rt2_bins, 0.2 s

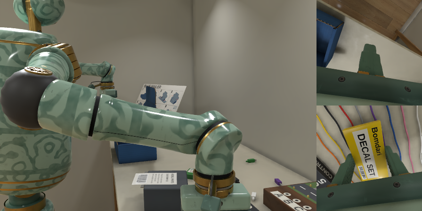R 200 -669 838, 0 0 -100, -81 59 -1, 56. L 433 245 952, -1 0 -100, 14 99 0, 0. Base. Camera -128 -978 1165, 57 81 -14, 81 -58 -3

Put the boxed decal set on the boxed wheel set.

0 129 130 162 128 128 128 139 128 128 128 128 128 128 254 128 128 128
